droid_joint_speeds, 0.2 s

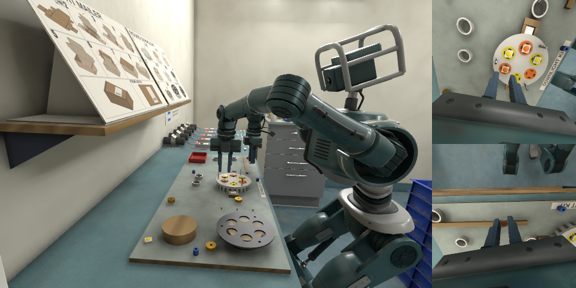R joints 117 54 -111 130 -77 81 -119, 337 -192 59, 0 0 -100, -20 98 0, 17. L joints 120 13 -117 89 -59 74 -26, 462 27 91, 0 0 -100, -100 1 0, 23. Torso joints 252. Base. Camera 455 828 392, 5 -97 -25, -100 -6 3

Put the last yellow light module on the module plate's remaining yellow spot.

[0.04, -0.81, 0.24, -0.41, 0.34, -0.05, 0.54, 0.91, 0.02, 0.26, -0.02, -0.02, -0.13, 0.14, -0.63, 0.77, -0.007, 0.000, 0.000, 0.00]
